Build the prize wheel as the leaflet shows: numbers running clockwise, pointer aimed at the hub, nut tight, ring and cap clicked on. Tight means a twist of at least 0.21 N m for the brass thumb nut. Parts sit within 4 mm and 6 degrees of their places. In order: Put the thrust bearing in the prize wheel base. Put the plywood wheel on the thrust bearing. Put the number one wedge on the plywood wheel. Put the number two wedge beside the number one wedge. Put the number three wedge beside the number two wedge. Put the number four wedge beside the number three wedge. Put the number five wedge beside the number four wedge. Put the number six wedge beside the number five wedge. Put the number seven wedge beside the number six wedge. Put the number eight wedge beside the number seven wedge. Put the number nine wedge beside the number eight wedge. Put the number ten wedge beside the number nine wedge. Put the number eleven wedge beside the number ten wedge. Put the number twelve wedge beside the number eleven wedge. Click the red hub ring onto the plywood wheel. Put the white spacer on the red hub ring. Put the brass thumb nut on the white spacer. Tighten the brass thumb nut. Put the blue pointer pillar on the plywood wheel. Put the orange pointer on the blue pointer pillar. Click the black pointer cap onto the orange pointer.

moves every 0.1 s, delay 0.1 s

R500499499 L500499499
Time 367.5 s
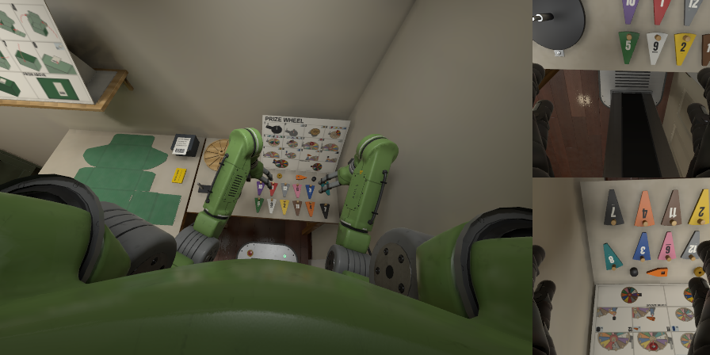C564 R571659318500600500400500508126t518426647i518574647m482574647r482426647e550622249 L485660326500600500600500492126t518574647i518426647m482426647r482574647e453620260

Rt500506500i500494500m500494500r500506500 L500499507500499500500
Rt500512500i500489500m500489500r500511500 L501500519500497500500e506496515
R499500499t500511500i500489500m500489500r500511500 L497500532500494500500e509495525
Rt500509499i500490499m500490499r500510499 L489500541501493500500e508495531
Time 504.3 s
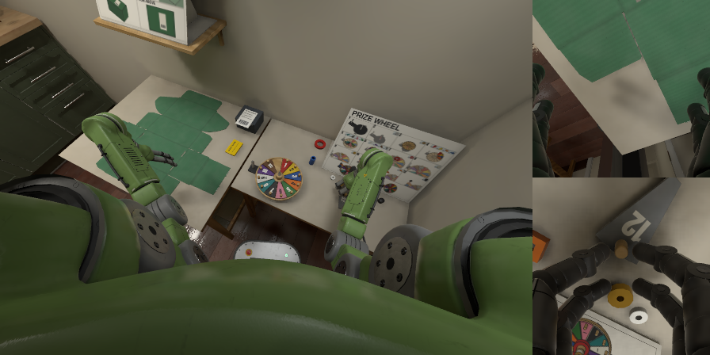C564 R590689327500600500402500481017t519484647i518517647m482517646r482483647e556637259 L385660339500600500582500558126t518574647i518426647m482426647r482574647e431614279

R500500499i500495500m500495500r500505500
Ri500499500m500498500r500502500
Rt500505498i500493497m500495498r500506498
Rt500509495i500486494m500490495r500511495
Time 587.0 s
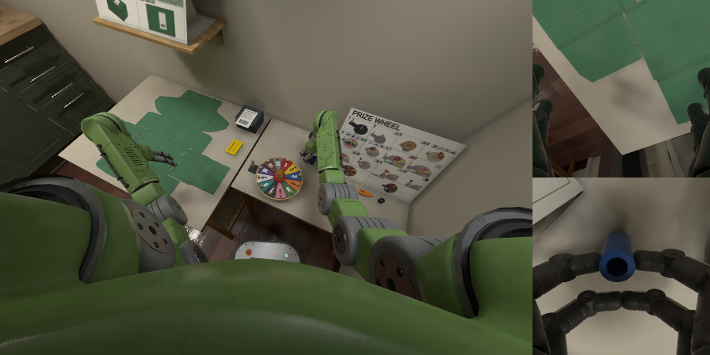C564 R555689372500600500410500456020t518480630i518516630m482506627r482494627e552625294 L385659338500600500582500558126t518574647i518426647m482426647r482574647e431614279

R500497499
R496487498
R490476498
R475472496
R460473494t501507497i500489495m500497499r500503499
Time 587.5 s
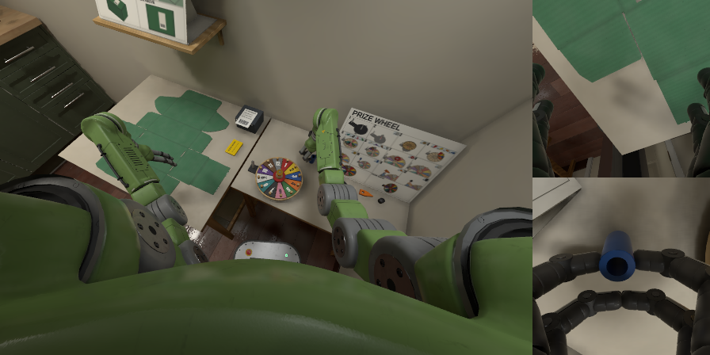C564 R553684371500600500410500456020t518480630i518515631m482506627r482494627e551624294 L385659338500600500582500558126t518574647i518426647m482426647r482574647e431614278

R450479492m500498499r500502499
R447483492
R446486492i500490495r500502499
R446486493t499506497
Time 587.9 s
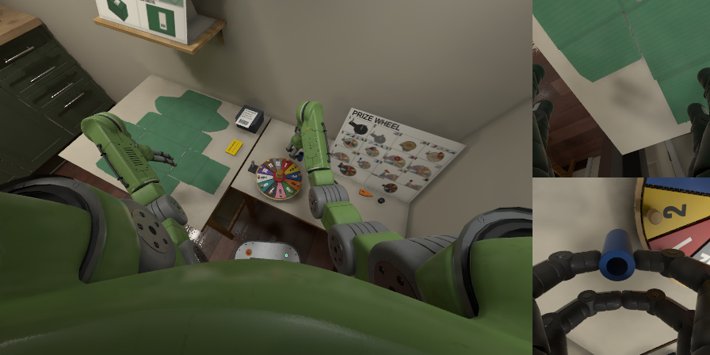C564 R532675369501600501410501456020t519480630i518515631m482506627r482493627e541623293 L386659339500600500582500558126t518574647i518426647m482426647r482574647e431614279

R446487492t499506498i500490496r500501500
R446487491m500499500
R447486492
R447486492
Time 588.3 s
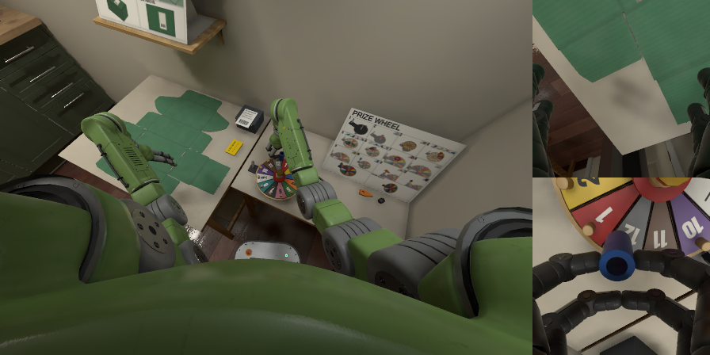C564 R509669366501600500410501456020t518479631i518515631m482506628r482493628e532620294 L386659338500600500582500558126t518574647i518426647m482426647r482574647e431614278

R447487492i500491496
R449489492t501506498
R460495493i500492496m500500499r500501500
R472501495t500505497r500499500
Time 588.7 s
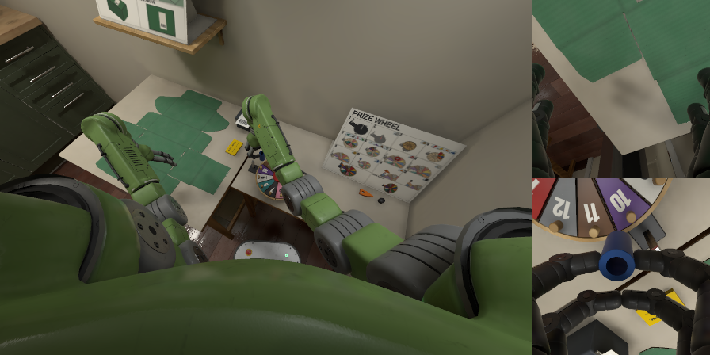C564 R487665363501600500410501456020t518479631i518515631m482507628r482493628e522616296 L386659338500600500582500558126t518574647i518426647m482426647r482574647e432614278

R487503497
Rm500500501
R501499499t500506497m500499500r500501499
Rt500507497i500490495m500498499r500503499
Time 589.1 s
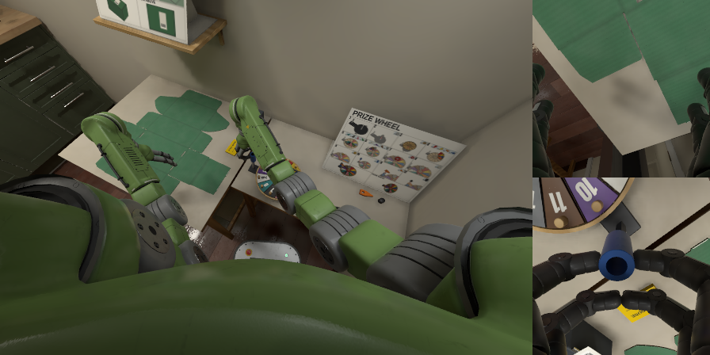C564 R482666362500600500410500456020t518479631i518515631m482507628r482492628e520615296 L386659338500600500582500558126t518574647i518426647m482426647r482574647e432614278

hold
R500502499m500498499
R498504499
R499506498
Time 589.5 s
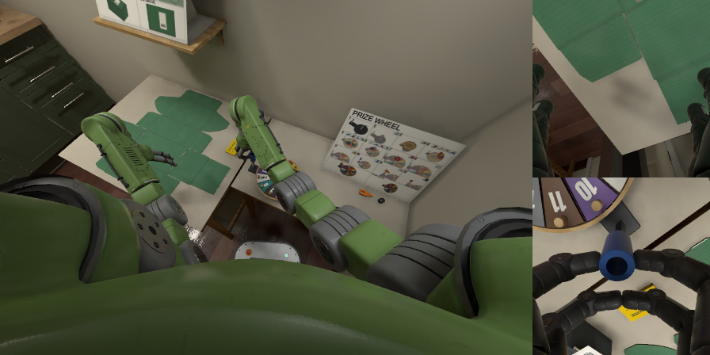C564 R482666362500600500410500456020t518479631i518515631m482507628r482493628e520615296 L386659339500600500582500558126t518574647i518426647m482426647r482574647e432614278

R500507499
R501510499t500506498i500491496m500499500r500501500
R501513499
R502519498
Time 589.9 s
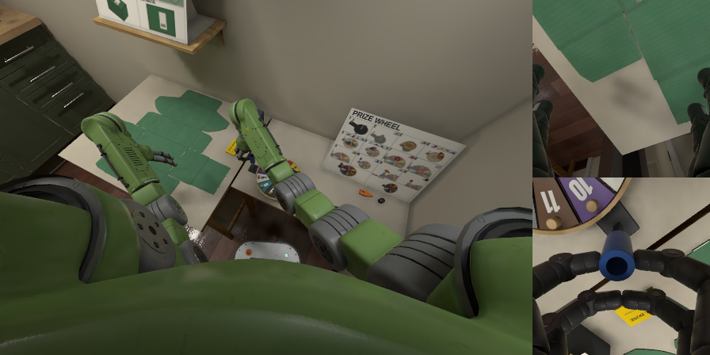C564 R481670362500600500410500456020t518479631i518515631m482507628r482493628e520616296 L386659338500600500582500558126t518574647i518426647m482426647r482574647e432614278

R501522499i500492496r500500499
R501523499t500505497m500500499
R501522499
R501520499501500500500
